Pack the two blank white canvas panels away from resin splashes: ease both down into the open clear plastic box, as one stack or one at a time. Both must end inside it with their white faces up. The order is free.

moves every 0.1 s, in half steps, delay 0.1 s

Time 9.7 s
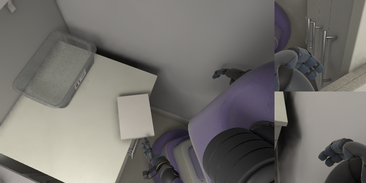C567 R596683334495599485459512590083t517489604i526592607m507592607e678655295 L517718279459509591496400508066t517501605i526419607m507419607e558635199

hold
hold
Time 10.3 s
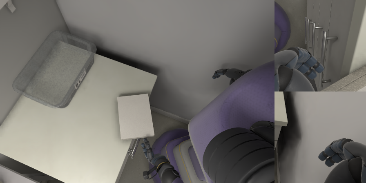C567 R596683334495599485459512590083t517489604i526592607m507592607e678655295 L517718279459509591496400508066t517501605i526419607m507419607e558635199

hold
L500498500
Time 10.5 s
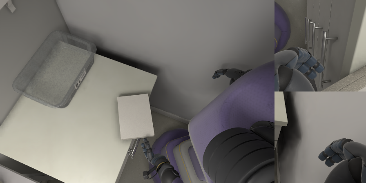C567 R596683334495599485459512590083t517489604i526592607m507592607e678655295 L517718279459509591496400508066t517501605i526419607m507419607e558635199

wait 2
L496498509t500494500i500505500m500505500
L492498520
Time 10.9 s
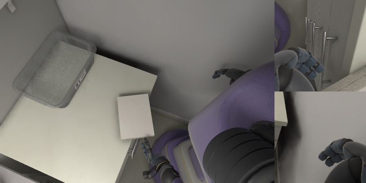C567 R596683334495599485459512590083t517489604i526592607m507592607e678655295 L517718279459509591496400508066t517500605i526419607m507419607e558635199

L487498532t500494500
L485498534t500495500i500505500m500505500
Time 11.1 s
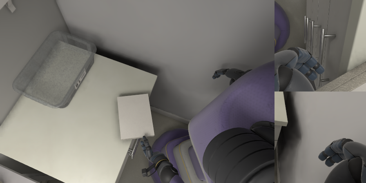C567 R596683334495599485459512590083t517489604i526592607m507592607e678655295 L516718282459509591496400508057t517496605i526423607m507423607e559636201

L487498532t500495500i500505500m500505500
L491498523t500495500i500505500m500505500
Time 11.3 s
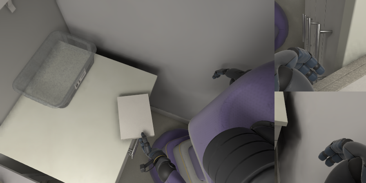C567 R596683334495599485459512590083t517489604i526592607m507592607e678655295 L514718286459509591496400508053t517494605i526425607m507425607e560638204

L494498512t500495500i500505500m500505500
Lt500495500i500505500m500505500
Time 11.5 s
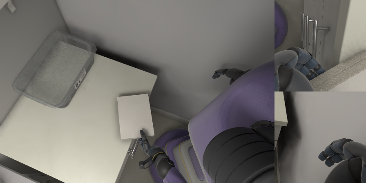C567 R596683334495599485459512590083t517489604i526592607m507592607e678655295 L513718288459509591496400508047t517491605i526428607m507428607e561640206

Li500505500m500505500
Lt500496500i500505500m500505500
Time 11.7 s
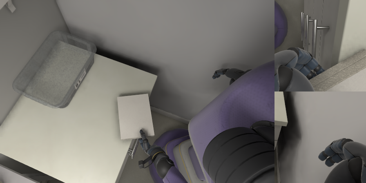C567 R596683334495599485459512590083t517489604i526592607m507592607e678655295 L513718289459509591496400508041t517488605i526431607m507431607e562640207

L500498500t500496500i500505500m500505500
Li500505500m500505500
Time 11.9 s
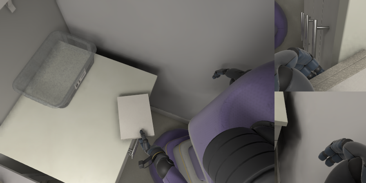C567 R596683334495599485459512590083t517489604i526592607m507592607e678655295 L513718288459509591496400508036t517486605i526434607m507434607e562640207

Lt500496500i500506500m500506500
Lt500496500i500500499m500501500
Lt500498500i500502499m500501499
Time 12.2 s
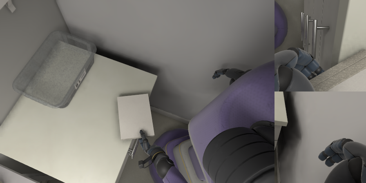C567 R596683334495599485459512590083t517489604i526592607m507592607e678655295 L513718289459509591496400508031t517484606i526437607m507437607e562640207

Lt501489498i500508497m500504498
Lt501481495i500516495m500509497
Lt502474492i500520493m500511497
hold
Lt502474492i500520493m500512497
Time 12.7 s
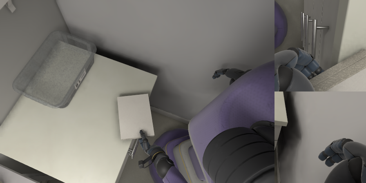C567 R596683334495599485459512590083t517489604i526592607m507592607e678655295 L513718289459509591496400508028t517482605i526438606m507438606e561640207

L502488500502500502500
L500478500504500501500m500511497
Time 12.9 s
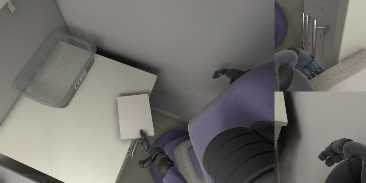C567 R596683334495599485459512590083t517489604i526592607m507592607e678655295 L513718289459509591496400508028t517482605i526438606m507438606e561640207

L498464500505500503500i500519493e502488483
L495454503507500503500e504486483
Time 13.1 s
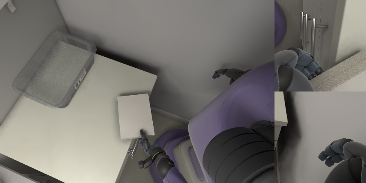C567 R596683334495599485459512590083t517489604i526592607m507592607e678655295 L512715289459507591497400507028t517482606i526439606m507439606e562640206

L487450513507500503500e502490489
L472448523e495498495
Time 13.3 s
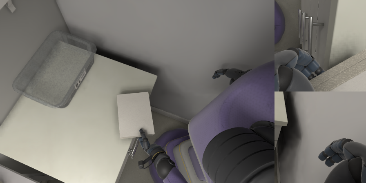C567 R596683334495599485459512590083t517489604i526592607m507592607e678655295 L512710289459505591498400504028t516482606i526439606m507439606e562638204

L459448530502502502500e486506501
L449446536502504502500t503473491e475512508
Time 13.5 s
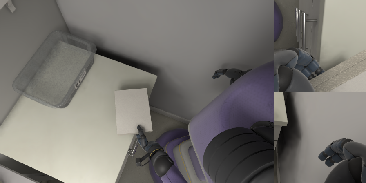C567 R596683334495599485459512590083t517489604i526592607m507592607e678655295 L508705292459504591498400504028t516482606i526439606m507439606e562638203

L439444540502506500500e457514510
L432440544502510500500
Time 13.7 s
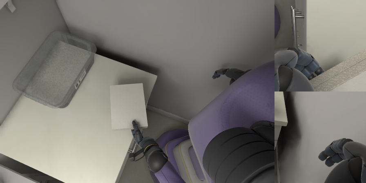C567 R596683334495599485459512590083t517489604i526592607m507592607e678655295 L502699296461504592498400504028t516482606i526439606m507439606e560639204

L430440544502512502500
L428438545502510502500
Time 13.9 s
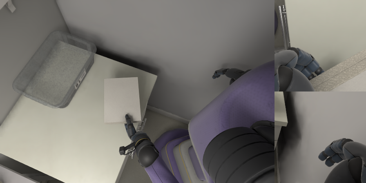C567 R596683334495599485459512590083t517489604i526592607m507592607e678655295 L495693301464504593498400504028t517482606i526439606m507439606e554641205

L429436547502510500500
L430438544502510500500e431516530
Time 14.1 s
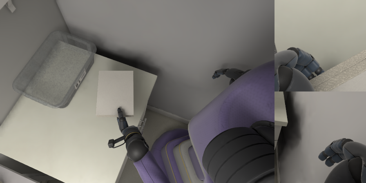C567 R596683334495599485459512590083t517489604i526592607m507592607e678655295 L487687306468504595499400504028t517482606i526439606m507439606e546642207

L439446538500510502500e456520541
L452454531500508502500e466516538
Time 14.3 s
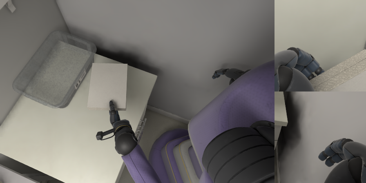C567 R596683334495599485459512590083t517489604i526592607m507592607e678655295 L479681310472504596499400504028t517482606i526439606m507439606e538644210

L468466522502506500500e468506523
L480478513e476502510
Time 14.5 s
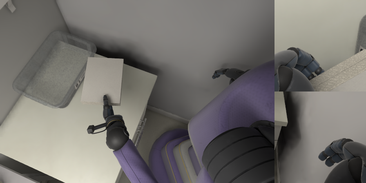C567 R596683334495599485459512590083t517489604i526592607m507592607e678655295 L474677314475504597499400504028t517482606i526439606m507439606e534646214

Le488500503
L498494500502500502500
